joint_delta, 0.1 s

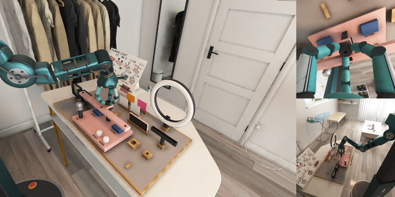R joints -43 31 72 34 -83 121, 409 388 167, 1 -1 -100, 24 -97 1, 29, tips 0 -23 152, 19 11 151, -20 12 152. Torso joints 811. Base. Camera 739 -209 595, -18 84 -51, 96 27 11

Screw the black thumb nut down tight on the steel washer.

R511572368558372244501t500500501i501501502m499501501 B500500500
